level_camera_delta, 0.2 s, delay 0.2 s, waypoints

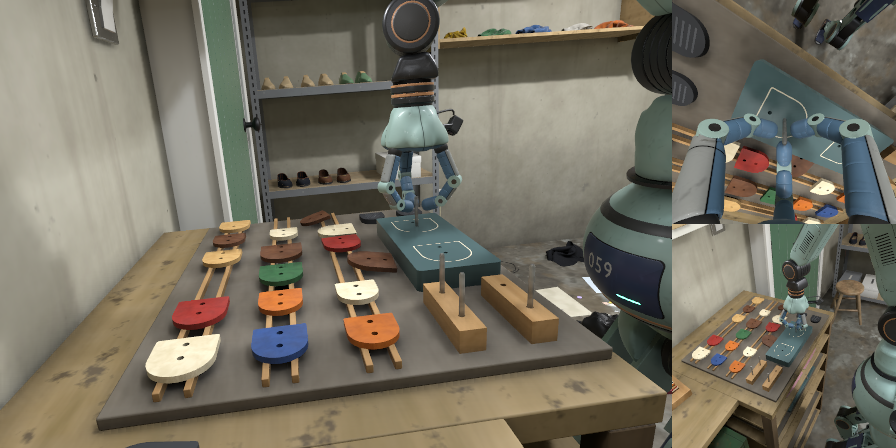R 107 165 621, 0 100 -2, 12 -2 -99, 17, tips 0 -17 133, 14 8 133, -14 9 132. Base. Camera 229, -2 28 96, 100 7 0

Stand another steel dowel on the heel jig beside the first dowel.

R500460470500500500501t500500499i500500499m500500499 B500499500
